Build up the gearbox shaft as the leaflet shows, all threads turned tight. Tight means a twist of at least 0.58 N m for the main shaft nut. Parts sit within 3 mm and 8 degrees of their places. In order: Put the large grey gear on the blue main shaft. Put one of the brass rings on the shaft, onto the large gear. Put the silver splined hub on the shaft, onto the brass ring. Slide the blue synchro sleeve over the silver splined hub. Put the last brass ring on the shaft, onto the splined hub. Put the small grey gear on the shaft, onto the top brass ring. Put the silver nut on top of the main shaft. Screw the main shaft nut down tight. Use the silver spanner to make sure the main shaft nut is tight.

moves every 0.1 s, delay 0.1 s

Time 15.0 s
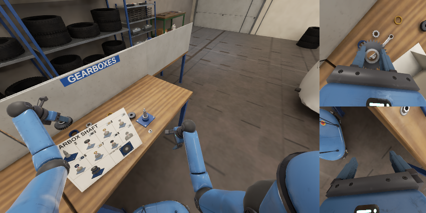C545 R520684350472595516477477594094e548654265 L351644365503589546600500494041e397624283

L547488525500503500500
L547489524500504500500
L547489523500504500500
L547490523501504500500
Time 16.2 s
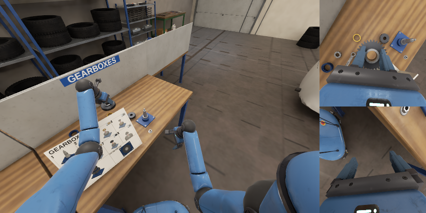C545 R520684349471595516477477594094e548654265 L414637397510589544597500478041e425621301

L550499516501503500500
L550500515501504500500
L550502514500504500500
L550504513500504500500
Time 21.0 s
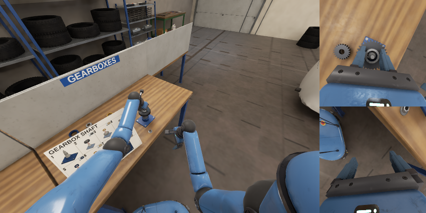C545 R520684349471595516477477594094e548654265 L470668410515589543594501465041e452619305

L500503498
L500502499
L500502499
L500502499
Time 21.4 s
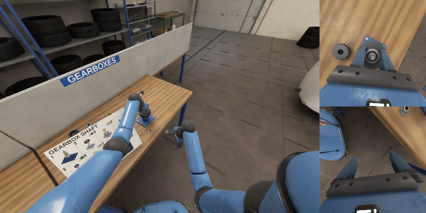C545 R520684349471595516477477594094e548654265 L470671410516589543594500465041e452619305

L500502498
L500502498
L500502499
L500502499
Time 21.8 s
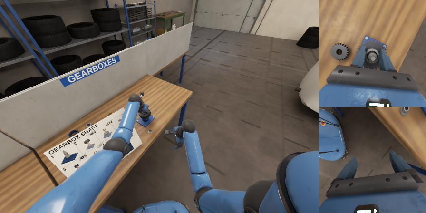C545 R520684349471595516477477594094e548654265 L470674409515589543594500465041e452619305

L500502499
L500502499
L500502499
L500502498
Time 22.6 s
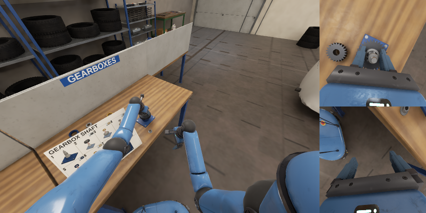C545 R520684349471595516477477594094e548654265 L470679409515589543594501465041e452619305

hold
L500498499
hold
hold
L500500499500500500515
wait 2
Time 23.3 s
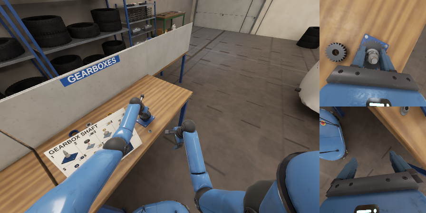C545 R520684350471594516477477594094e548654265 L470679410516589543594500465041e452619305

hold
hold
hold
hold
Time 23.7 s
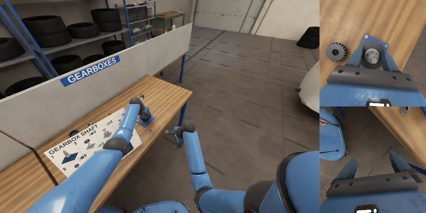C545 R520684350471594516477477594094e548654265 L469679410516589543594500465056e452619305

hold
hold
L500501500
L500501501
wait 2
L500495501
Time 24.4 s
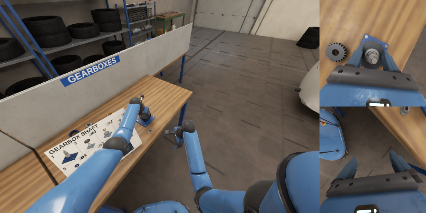C545 R520684350471594516477477594094e548654266 L470679410516589543594500465056e452618306

L500487501
L500472500
L499460499
L493454500500499500500
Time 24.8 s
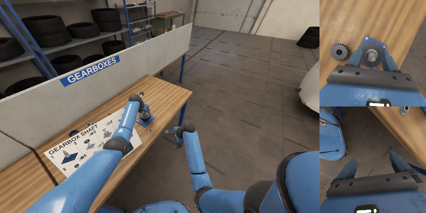C545 R520684350471594516477477594094e548654265 L469671410516589543594500465056e452619305

L485454501500498500500
R500500500 L474458500500497500500
L465462499500496500500
L459467496501494499500
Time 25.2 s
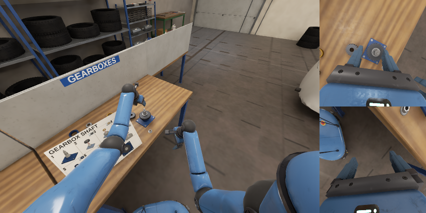C545 R520684350471594516477477594094e548654265 L461651410514589544595501468056e449618306

L456472492501494499500
L455478488501494500500
L454480485501493500500
L454483482500493500500
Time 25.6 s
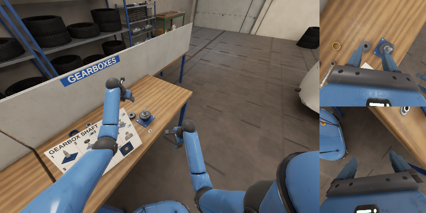C545 R520684350471594516477477594094e548654265 L441640406510588547597500478056e441619306

L454486480500493500500
L454488478501493500500
L455490475501493500500
L456492473501492500500
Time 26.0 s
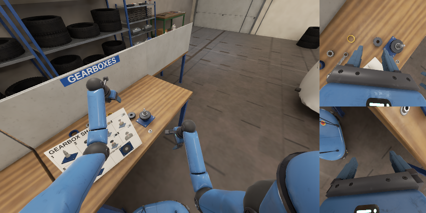C545 R520684350471594516477477594094e548654265 L421634396506587549599500488056e431623301

L456494472501492500500
L457495470501492500500
L459496468501492500500
L460497467501492500500
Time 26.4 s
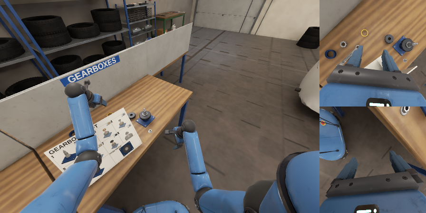C545 R520684350471594516477477594094e548654265 L401631383500586551600500501056e423628295

L460498466500492500512
L461500465500492501500
L462501464501492501500
L463502462501492500500
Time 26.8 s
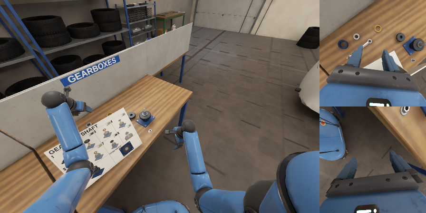C545 R520684350471594516477477594094e548654265 L384630368493586551599500513064e416633286

L464502461501491500500
L465502461501490500500
L466503461501491500500
L466504460501491501500
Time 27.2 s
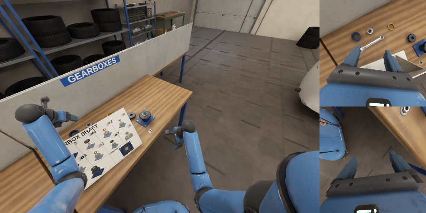C545 R520684350471594516477477594094e548654266 L368631351486584552596500527068e411638277

L467505459500490501500
L468506458500490500500
L469506458501490501500
L469507457501490501500
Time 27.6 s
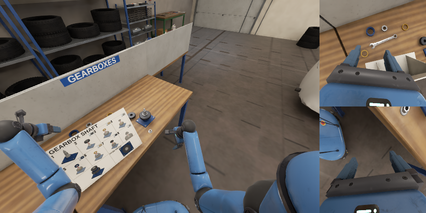C545 R520684350471594516477477594094e548654265 L353634332478584550591500541068e408641267

L470508457501490500500
L471509457500489500500
L472509456500489501500
L472510456500489501500
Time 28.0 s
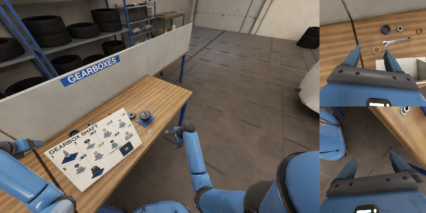C545 R520684350471594516477477594094e548654266 L340638313470583547584500555068e407644257

L473511456500489501500
L476512459500490501500
L479513464500491501500
L484512476500494500500
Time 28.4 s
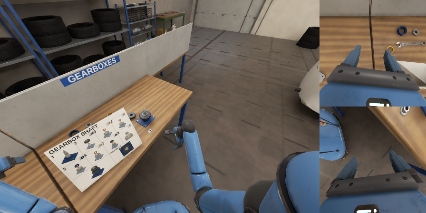C545 R520684350471594516477477594094e548654266 L328643294462582542574500567068e407646248

L490509487500497500500
L496504495
L499501499
hold
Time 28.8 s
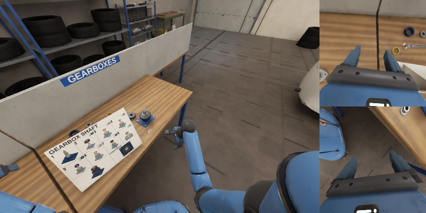C545 R520684350471594516477477594094e548654265 L325646289460582541571500570068e408647245

hold
hold
B495502499
B487507497
B478512494
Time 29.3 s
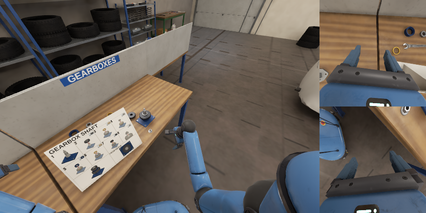C545 R520684349471595516477477595094e548654265 L325646288460582540571500570068e408647244

B470516492
B463519490
B458522489
B455524487
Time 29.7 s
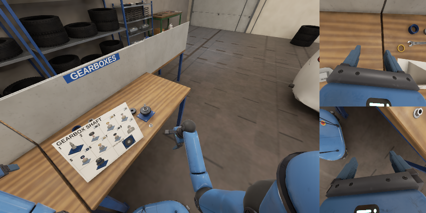C545 R520684350471595516477477594094e548654268 L325646289460582540571500570068e408647247

B453525487
B454524487
B456523488
B459522489
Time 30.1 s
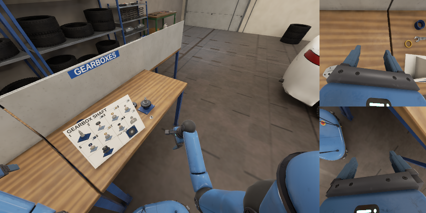C545 R520684350471594516477477594094e549654269 L325646289460582541571500570068e409647247

B464519490
B471515492
B478511494
B487507496
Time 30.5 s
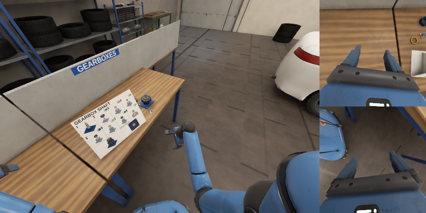C545 R520683350471594516477477594094e549654268 L325646289460582541571500570068e409647247

B495503498
B499504499
B497511497
B494520495
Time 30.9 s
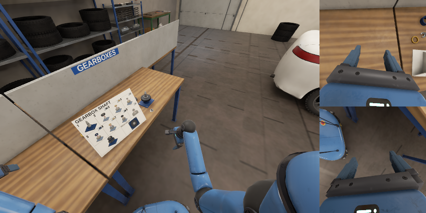C545 R520684350471594516477477594094e547654266 L325646289460582541571500570068e407647245

B492527493
B490533492
B488538490
B488541489
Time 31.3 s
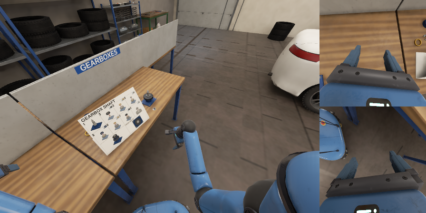C545 R520684350471594516477477594094e550654267 L325646289460582541571500570068e410647246

B488543489
B488544488
B487544488
B488543489
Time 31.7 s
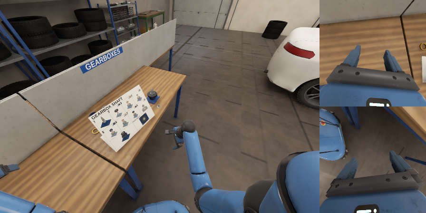C545 R520684350471594516477477594094e550654267 L325646289460582540571500570068e410647245

B488540490
B490536490
B491531491
B493525493
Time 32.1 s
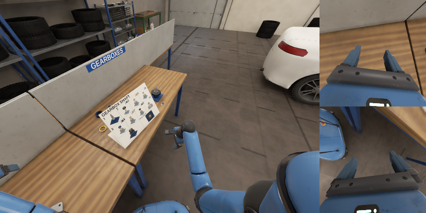C545 R520684350472595516476477594094e550654267 L325646289460582541571500570068e410647246

B495518496
B497510498
hold
hold
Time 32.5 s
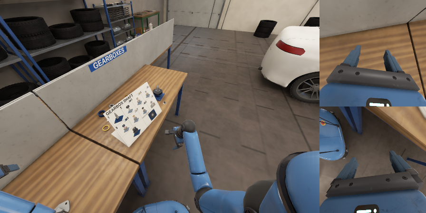C545 R520684350472595516476477594094e549654266 L325646289460582541571500570068e409647245

hold
hold
hold
hold
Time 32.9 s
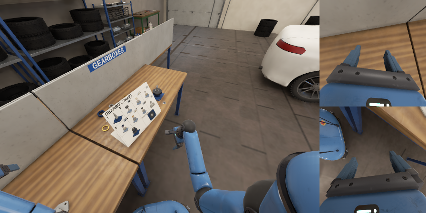C545 R520684350471594516477477594094e547654265 L324646289460582540571500570068e407647245

hold
hold
hold
L504501506500502500500
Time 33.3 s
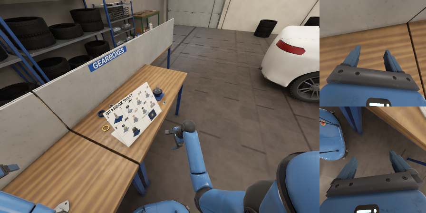C545 R520684350471595516477477594094e548654266 L325646289460582541571500570068e408647245

L509504513500505500500
L516507524500509500500
L523510534501512500500
L528512541501515500500
